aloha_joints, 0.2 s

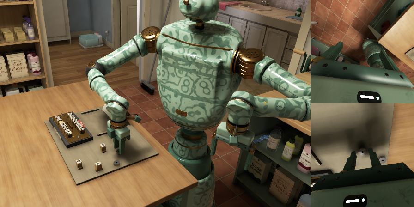R joints 69 33 -84 100 98 -103 -62, 443 -133 38, -1 0 -100, 33 94 0, 38. L joints 77 70 -70 121 123 -116 89, 396 322 182, 0 0 -100, 0 -100 0, 110. Torso joints 348. Base. Camera 1166 506 799, -73 -47 -49, -56 83 4
[1.339, 1.217, -1.230, 2.120, 2.152, -2.020, 1.552, 1.00, 1.206, 0.572, -1.467, 1.748, 1.714, -1.795, -1.074, 0.34, 0.348, 0.000, 0.000, 0.000]

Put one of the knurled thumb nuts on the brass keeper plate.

[1.339, 1.217, -1.230, 2.120, 2.152, -2.020, 1.552, 1.00, 1.182, 0.565, -1.469, 1.728, 1.681, -1.773, -1.094, 0.34, 0.348, 0.000, 0.000, 0.000]
